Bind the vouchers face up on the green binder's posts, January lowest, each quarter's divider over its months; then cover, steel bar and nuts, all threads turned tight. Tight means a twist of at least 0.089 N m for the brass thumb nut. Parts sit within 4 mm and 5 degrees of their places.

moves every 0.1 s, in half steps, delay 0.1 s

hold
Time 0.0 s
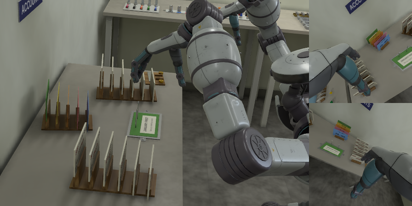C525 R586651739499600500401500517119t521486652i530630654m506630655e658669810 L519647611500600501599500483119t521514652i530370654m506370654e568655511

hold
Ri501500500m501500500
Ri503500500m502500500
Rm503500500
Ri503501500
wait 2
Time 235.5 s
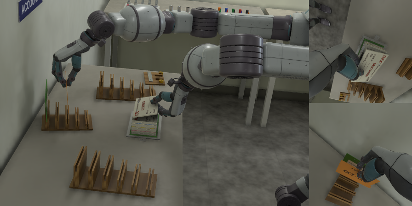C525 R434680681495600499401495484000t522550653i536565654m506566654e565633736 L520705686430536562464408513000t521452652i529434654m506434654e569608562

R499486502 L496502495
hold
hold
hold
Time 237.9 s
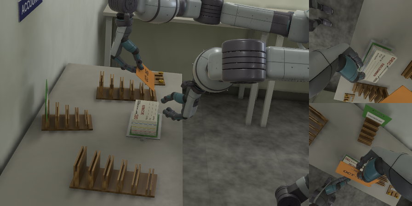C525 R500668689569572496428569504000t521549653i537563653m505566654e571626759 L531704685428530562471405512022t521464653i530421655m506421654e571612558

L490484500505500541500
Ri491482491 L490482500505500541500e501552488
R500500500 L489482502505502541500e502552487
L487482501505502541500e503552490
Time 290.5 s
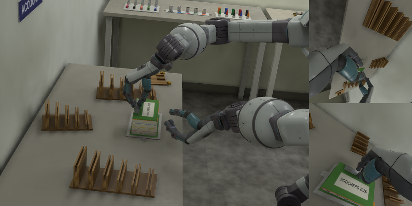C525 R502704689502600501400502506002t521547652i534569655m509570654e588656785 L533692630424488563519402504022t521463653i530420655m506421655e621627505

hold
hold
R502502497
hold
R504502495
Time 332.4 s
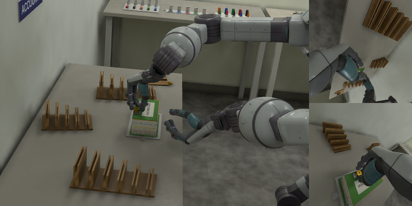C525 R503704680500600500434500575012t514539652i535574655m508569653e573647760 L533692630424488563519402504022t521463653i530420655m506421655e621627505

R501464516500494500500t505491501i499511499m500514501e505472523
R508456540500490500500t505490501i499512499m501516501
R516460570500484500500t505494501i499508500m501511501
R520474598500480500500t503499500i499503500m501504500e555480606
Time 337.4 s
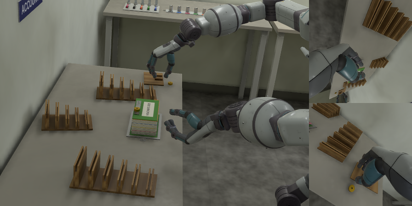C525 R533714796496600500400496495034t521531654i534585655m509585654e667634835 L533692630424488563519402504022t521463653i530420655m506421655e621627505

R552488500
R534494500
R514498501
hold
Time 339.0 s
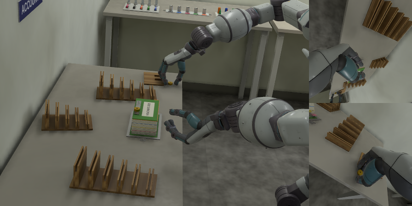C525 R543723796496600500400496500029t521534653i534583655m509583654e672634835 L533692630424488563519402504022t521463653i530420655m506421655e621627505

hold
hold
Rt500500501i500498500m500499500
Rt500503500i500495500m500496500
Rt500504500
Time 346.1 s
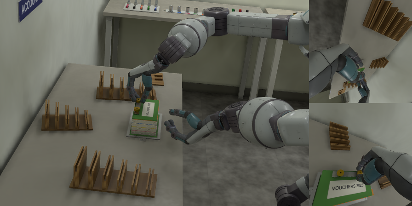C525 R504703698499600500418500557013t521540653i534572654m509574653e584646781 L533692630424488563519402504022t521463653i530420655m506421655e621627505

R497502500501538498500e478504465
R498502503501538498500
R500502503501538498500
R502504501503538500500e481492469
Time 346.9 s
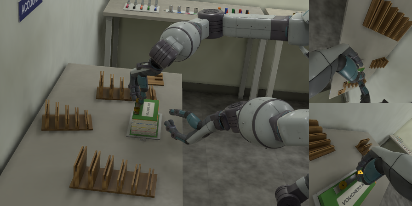C525 R504703698499600500454500589013t521539654i534572654m509574653e576643769 L533692630424488563519402504022t521463653i530420655m506421655e621627505

R500504500
hold
hold
R502504501500496500500t501506499i499496499m500498500e501488506
R503504502t500499500i500499500m500499500e501480508
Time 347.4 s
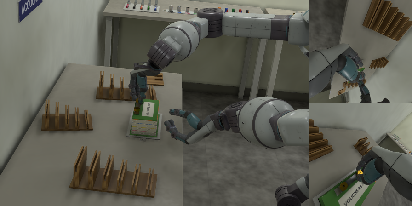C525 R504703698500600501456499590013t521539654i534572654m509574653e576642769 L533692630424488563519402504022t521463653i530420655m506421655e621627505

R505506504498494499500i500501500m500501500e501476508
R502510501498492499500e501478506
R495510496500480500500t500499500i500501500m500502500
R487504491500468500500m500502500
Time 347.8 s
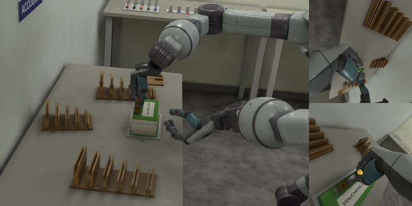C525 R504705698500600500452500588017t521537654i534574655m509575654e576638770 L533692630424488563519402504022t521463653i530420655m506421655e621627505

R481500482500460500500t500495499i500505499m500506500
R481500472497458500500i499507500m500508501
R491502464497460500500m501507501e504490508
R508502471499460502500t501500500m501505501e510494520
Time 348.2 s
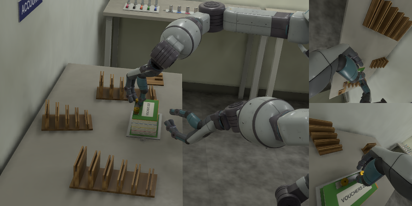C525 R501705694500600500430500572027t521533653i534580654m508582654e577636772 L533692630424488563519402504022t521463653i530420655m506421655e621627505

R525498506499460502500m501501500e531504552
R537500544499460502500t500502501m500499500
R540498571497460500500t500501500m499496500
R535502572498460499500t500501500m499494499
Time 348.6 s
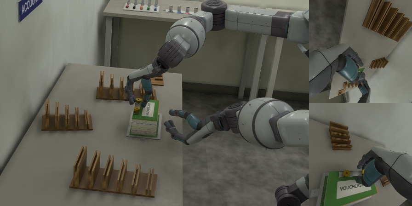C525 R505705697499600501413499550030t521534653i533581655m510587655e585636785 L533692630424488563519402504022t521463653i530420655m506421655e621627505

R498500550498460499500i500497499m499494499
R463500518498460499500i500496499e520492524
R458500480498462499500m500499500e498492499
R477502454500462500500e491494491
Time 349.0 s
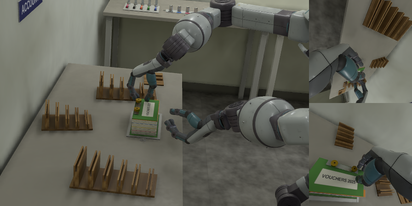C525 R504705704500600500403500524026t521535653i534581655m509581654e591635793 L533691630424488563519402504022t521463653i530420655m506421655e621627505

R489500443499472502500e484500481
R491498447499484502500e480504476
R510496458i500501500e486502482
R531500473500498500500t501503500e498500499
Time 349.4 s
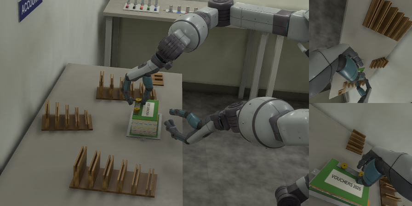C525 R501705694500600500400500507027t521533653i534581654m509581654e588635789 L533691630424488563519402504022t521463653i530420655m506421655e621627505

R532502513t500501500e518498523
R516500553e536498543
R508500577m500498499e546496553
R508502575m500494498e544498549
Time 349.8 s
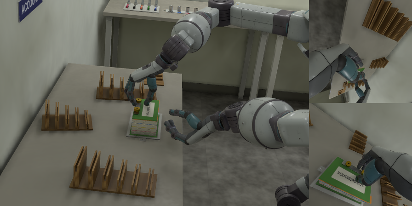C525 R506705698499600501400499506028t521535653i534582655m509584656e593635795 L533692630424488563519402504022t521463653i530420655m506421655e621627505

R486500544i499496499m500498499e519498521
R464500506i499494499e488500486
R466498468m500501500e472502470
R486502451i500499500e468502465
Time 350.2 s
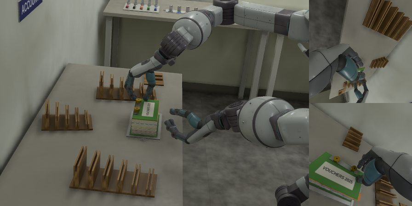C525 R502704704500600500400500506025t521535653i534581654m509581654e593635795 L533691630424488563519402504022t521463653i530420655m506421655e621627505

R497502446500500500500i500501500e470500466
R496498448
R512500457t503504499
R533500472t503504499
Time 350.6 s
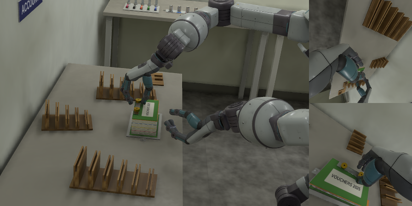C525 R501705694500600500400500506028t520533654i534581654m509582654e588635789 L533691630424488563519402504022t521463653i530420655m506421655e621627505

R532500513t501501500
R516498553e534492542
R507500576m499498500
R505502575m499494499
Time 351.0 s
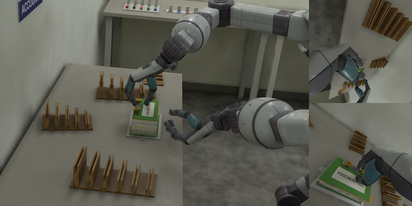C525 R506705698500600500400500506028t522535653i534582654m510585655e593635795 L533692630424488563519402504022t521463653i530420655m506421655e621627505

R486502544
R465502507i499494499
R468500469i500498500e471498469
R488502452e468496465
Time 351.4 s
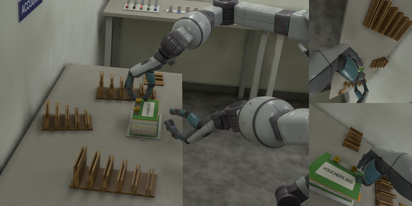C525 R502705704500600500400500506025t522535653i534581654m509581655e593635795 L533691630424488563519402504022t521463653i530420655m506421655e621627505

R496500443i500501500e470498466
R497498446t502501500e470502463
R512500457e480504476
R531500473t501503499e496502495
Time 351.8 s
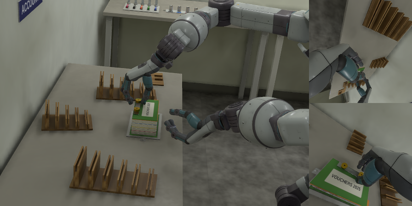C525 R502705694500600500400500506027t521534654i534581654m509581655e588635789 L533692630424488563519402504022t521463653i530420655m506421655e621627505

R531500515t500501500e520500524
R516498553e532496538
R508500577m500498499e542496548
R506502573e544494549
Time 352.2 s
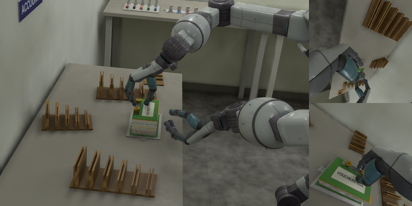C525 R506705698500600501400500506028t521535653i534582654m509585656e593635795 L533692630424488563519402504022t521463653i530420655m506421655e621627505

R486502544i499496500
R467502505
R468500469
R487500453
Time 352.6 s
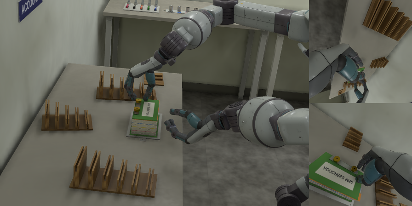C525 R502705704500600500400500506026t521535654i533581655m509581654e593635795 L533691630424488563519402504022t521463653i530420655m506421655e621627505

R495500445
R497498446e468496462
R513500455t504504499
R533500472t502504499
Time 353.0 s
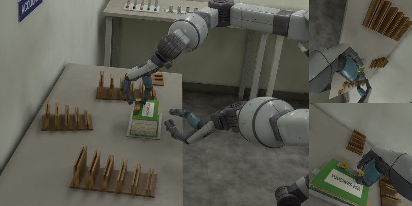C525 R502705694500600500400500506027t520533654i533581655m509581654e588635789 L533691630424488563519402504022t521463653i530420655m506421655e621627505

R532500513t501501500
R516498553
R507500579t499499500e546496553
R507502576m499494498e544490549
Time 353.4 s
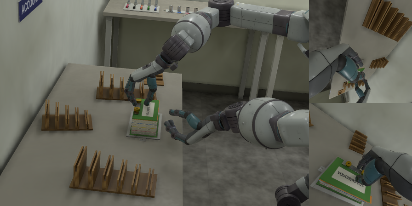C525 R506705698500600500400500506027t522535653i533581655m510585655e593635795 L533692630424488563519402504022t521463653i530420655m506421655e621627505

R486502544
R465502504
R468500469
R487502453
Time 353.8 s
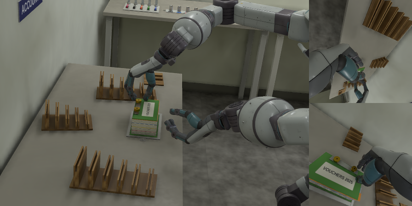C525 R502705704500600500400500506026t521535653i533581655m509581654e593635795 L533691630424488563519402504022t521463653i530420655m506421655e621627505

R495500445m500500501
R493498448t502501500e468498462
R491500464t503504500
Rt503504500
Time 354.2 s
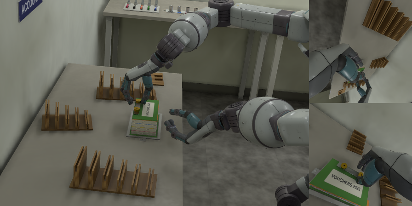C525 R501705694500600500400500506028t520533653i533581655m509581655e588635789 L533691630424488563519402504022t521463653i530420655m506421655e621627505

Rt501502500
hold
Rt499500500
hold
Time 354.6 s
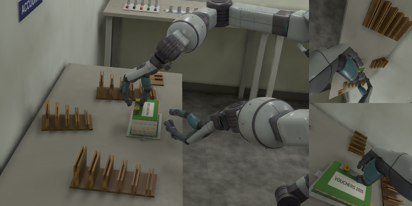C525 R501705694500600500400500507025t522535653i533581655m509581655e587635789 L533692630424488563519402504022t521463653i530420655m506421655e621627505

R502500497
R521500491
R538498488
R533498516
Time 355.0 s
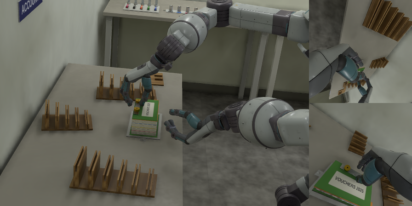C525 R503705692500600500400500506025t521535653i533581655m509581655e588635789 L533692630424488563519402504022t521463653i530420655m506421655e621627505

R514500552e532494538
R507502576e544490551
R506502573m499494498e544492549
R487502545
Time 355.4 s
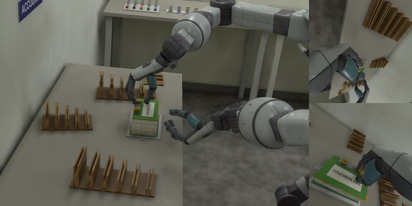C525 R506705701499600500400499506028t521535653i534586656m509582655e595634798 L533692630424488563519402504022t521463653i530420655m506421655e621627505

R465502507m500500499
R468500469
R486500451
R496500443e466498461
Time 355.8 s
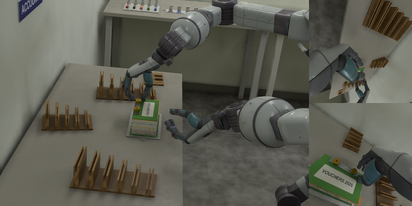C525 R502705702500600500400500506026t520535653i533581655m509581654e592635794 L533692630424488563519402504022t521463653i530420655m506421655e620627505

R497500446t503501500
R513498455
R531500473t503504499
R529500514t500501500
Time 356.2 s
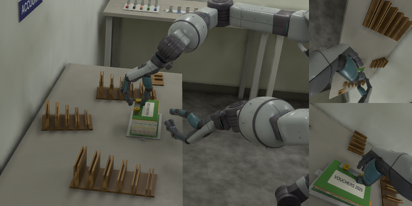C525 R503705692500600500400500506026t522534654i533581655m509581654e588635789 L533692630424488563519402504022t521463653i530420655m506421655e621627505

R516500553e534492542
R508500577m500498500
R507502576m499494499
R486502547i499497499
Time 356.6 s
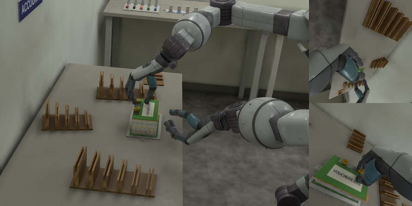C525 R506704701499600500400499506029t521535654i535586656m509582655e595635797 L533692630424488563519402504022t521463653i530420655m506421655e621627505

R465502507i499495499m500499500
R468500469m500501500e471496469
R486502451e468496465
R496500443e470498466
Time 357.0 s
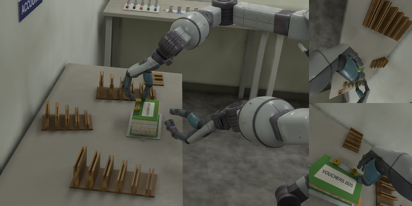C525 R502705702500600500400500506026t521535654i533581655m509581654e592635794 L533692630424488563519402504022t521463653i530420655m506421655e620627505

R497498446i500501500e470502463
R512498457t504504499
R531498473t503503499
R532500513t501501500
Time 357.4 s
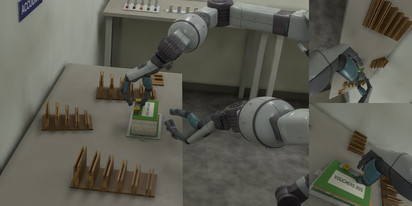C525 R503705692500600500400500506026t521535653i533581655m509582654e588635789 L533692630424488563519402504022t521463653i530420655m506421655e621627505

R517500552e534496542
R507500576t499499500e543492550
R507502576m499493499e544494549
R485500546i500496499m500497499e519496521
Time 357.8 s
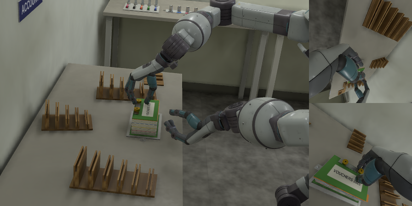C525 R506705701500600500400499506029t522535653i534586656m509583655e595634797 L533692630424488563519402504022t521463653i530420655m506421655e621627505

R465502507i499494499m500499500
R468500469i500498500
R488502452m500501500
R495500445i500501500
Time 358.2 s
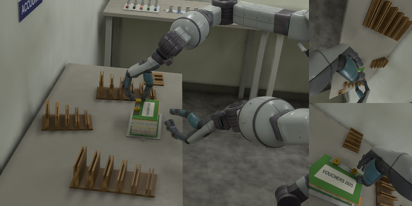C525 R502705702500600500400500506026t521534653i534581655m509581655e592635794 L533692630424488563519402504022t521463653i530420655m506421655e620627505

R496498448e470500463
R512498457t503504500e480496476
R533500472t502504500e498498499
R532502513t501501500e518500523
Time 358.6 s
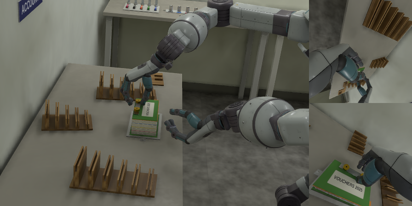C525 R503705692500600500400500506027t521534653i534581655m509581654e588635789 L533692630424488563519402504022t521463653i530420655m506421655e621627505

R516500553e534496542
R507500576e544494551
R507500576m499494499
R485502546
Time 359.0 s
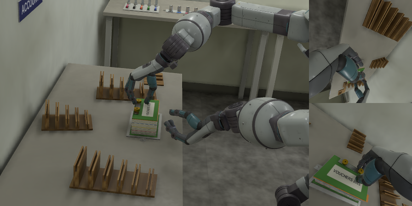C525 R506705701499600500400499506029t522535653i535586656m509582655e595634797 L533692630424488563519402504022t521463653i530420655m506421655e621627505

R465502507500498500500i499494499m500499500
R469500468500484500500i500498500
R487500449500470500500e484494484
R500500441500462500500
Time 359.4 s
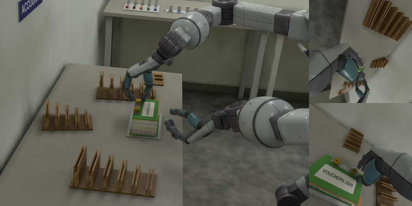C525 R502705702500600500400500500026t521535653i534581655m509581655e593635795 L533692630424488563519402504022t521463653i530420655m506421655e620627505

R503498448499460502500t501501500i500501500
R508500479500464500500
R511500513500470500500t501503500
R508498530498482499500t500501500
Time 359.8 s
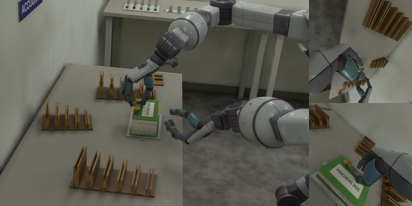C525 R503705694500600501403500474026t521534653i534581655m509581655e593634795 L533692630424488563519402504022t521463653i530420655m506421655e621627505

R505498528497492500500
R501498516
R501500506500500500500
R498500499
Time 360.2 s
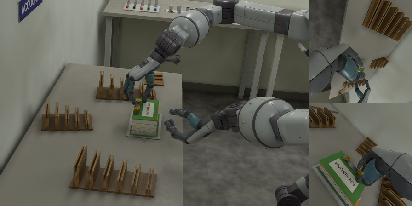C525 R504704699500600500405500468026t521535654i534582655m509581655e596634799 L533692630424488563519402504022t521463653i530420655m506421655e621627505

hold
hold
R500500500500502500500t500504500i500496500m500496500
R500500500500504500500t500506500i500494500m500495500e498494499
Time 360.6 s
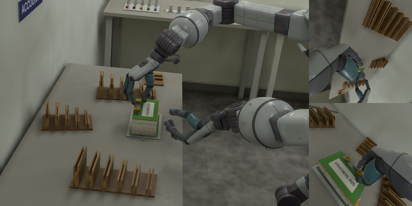C525 R503704699500600500405500469026t521535653i534581655m509581655e596634798 L533692630424488563519402504022t521463653i530420655m506421655e621627505

R498500499500504500500i500494500m500495500
R497500500500504500500t500501500i500494500m500495500
R500500500500506500500i500494500m500495500
R500500500500512500500i500499499m500495500
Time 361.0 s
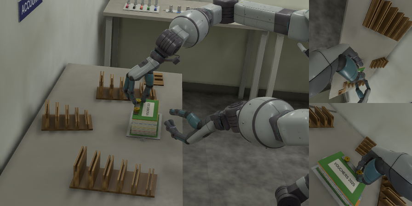C525 R503704699500600500404500471017t521537654i534575655m509574655e595633798 L533692630424488563519402504022t521463653i530420655m506421655e621627505

R500502500500524500500m500495500
R502502501500534500500t501509498i499494498m500498499
R502500501500540500500t502521494i498488497m499493496e484498484
R501500498501546498500t504531489i497482495m499488493
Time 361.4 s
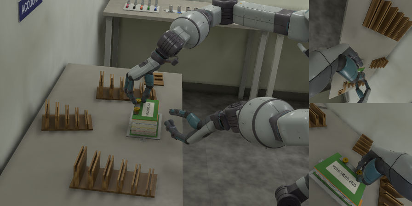C525 R503705699500600499401500489014t521538654i534575655m509572655e593634796 L533692630424488563519402504022t521463653i530420655m506421655e621627505

R501500498503572500500t504530489
R500500500503596500500t506530489i496482494e448512435
R501500498503596500500t508531488i496482493m499488494
R501500498503580500500e453508435
